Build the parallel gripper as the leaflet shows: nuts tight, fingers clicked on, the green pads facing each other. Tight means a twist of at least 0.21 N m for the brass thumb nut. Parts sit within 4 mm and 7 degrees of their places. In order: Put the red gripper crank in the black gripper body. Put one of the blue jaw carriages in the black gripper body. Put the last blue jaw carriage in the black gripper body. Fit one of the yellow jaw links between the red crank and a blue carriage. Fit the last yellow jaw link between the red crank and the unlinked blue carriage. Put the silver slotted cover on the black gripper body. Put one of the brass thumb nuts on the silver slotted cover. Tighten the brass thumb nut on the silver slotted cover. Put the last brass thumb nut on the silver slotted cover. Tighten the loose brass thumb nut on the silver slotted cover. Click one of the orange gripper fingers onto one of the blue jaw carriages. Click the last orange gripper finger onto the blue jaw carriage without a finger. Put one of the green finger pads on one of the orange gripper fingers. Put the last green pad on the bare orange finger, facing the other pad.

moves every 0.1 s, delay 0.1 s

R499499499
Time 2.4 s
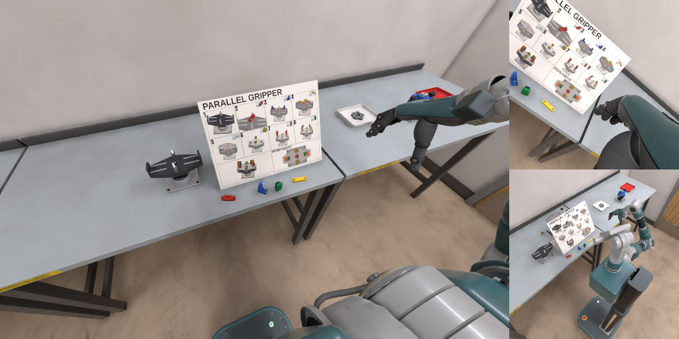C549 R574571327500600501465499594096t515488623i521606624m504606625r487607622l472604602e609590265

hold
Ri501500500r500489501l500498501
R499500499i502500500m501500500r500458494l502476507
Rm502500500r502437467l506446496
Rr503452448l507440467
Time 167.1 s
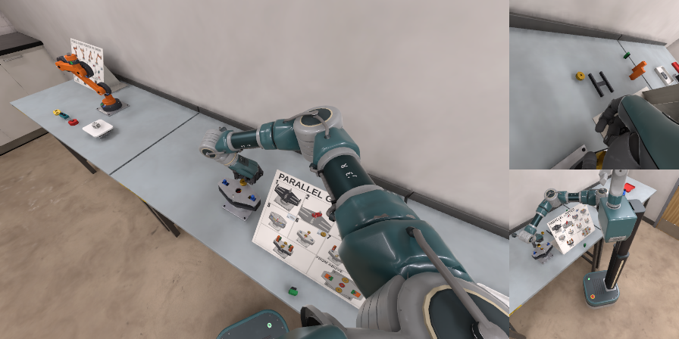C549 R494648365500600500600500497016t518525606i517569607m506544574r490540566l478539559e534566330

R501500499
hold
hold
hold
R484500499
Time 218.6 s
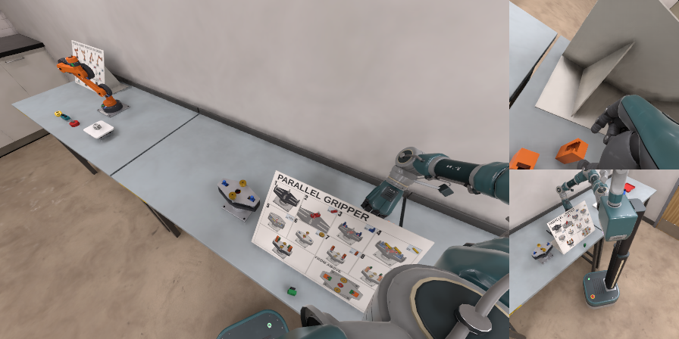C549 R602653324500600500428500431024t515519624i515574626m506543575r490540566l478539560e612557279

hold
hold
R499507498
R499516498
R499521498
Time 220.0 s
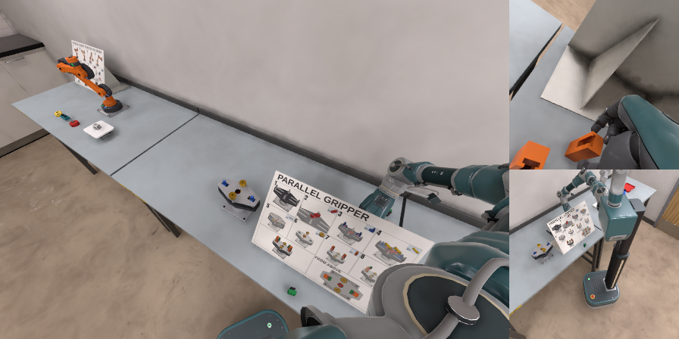C549 R601663324500600500428500431024t515519624i515574626m506543575r490540566l478539560e609561285

Rt500505500
Rt500505500i500494500
Rt500504500i500494500
Rt500504500i500494500
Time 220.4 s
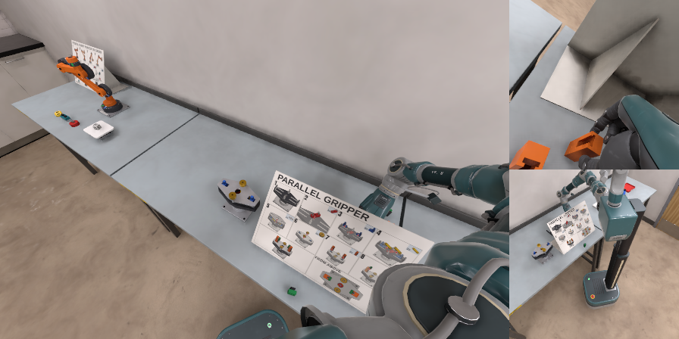C549 R601663324500600500428500431015t515526624i515567626m506543575r490540566l478539560e609560285

Rt500504500i500494500
Rt500500499i500498500
Rt501512497i502487496m500500498r500500499l501500499
Rt502525492i504475490m500500497r500500497l501500497
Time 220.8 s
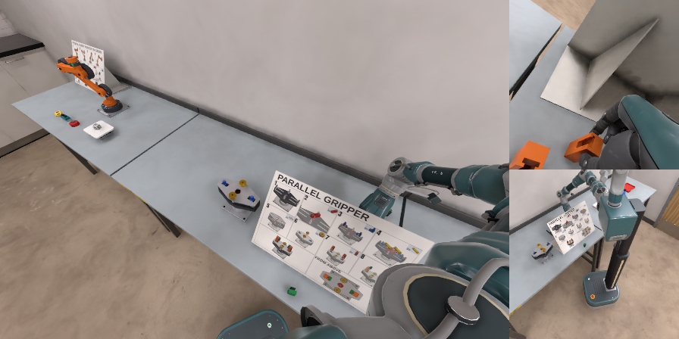C549 R601663324500600500428500431011t515527624i515563626m507543574r490540566l478539560e609560285

Rt503533486i506468484m500500497
Rm500500497r500500497l501500497
Rt504533486i507467484m500500497r500500497
Rt504532487i506467484m500500497r500500497l501500498
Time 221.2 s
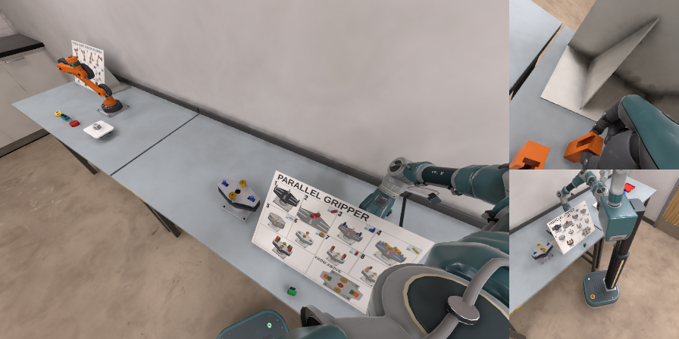C549 R601663324500600500428500431008t515530624i516562626m507543570r490540562l479539556e609560285

Rm500500497r500500497l500500498
R499497498
R499485499m500500497r500501497l500500498
R499470499
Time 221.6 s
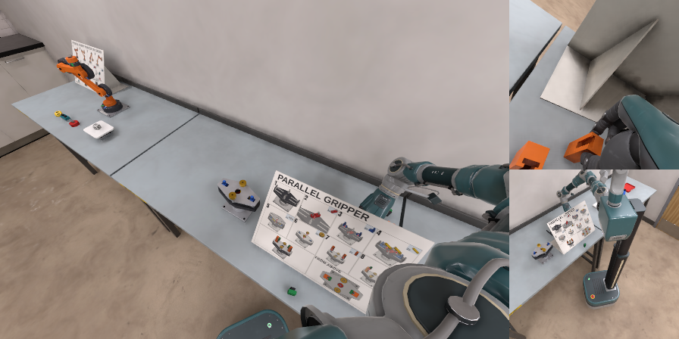C549 R601663324500600500428500431008t515529624i515562625m507544567r490540559l479539554e609560285

R497455501m500500497l500501498
R492446503r499501498e510492478
R483443509499499500500e507496485
R474446514m500501499r500501499l500501499e502499496
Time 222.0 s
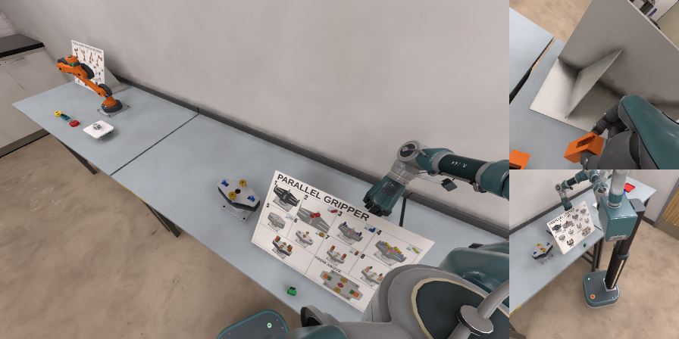C549 R599644325500600501428500431008t515529624i515562625m507544564r490541557l479540552e613555277

R463456521499498500500e496500511
R455467526
R449480530500498500500
R447489531500498500500
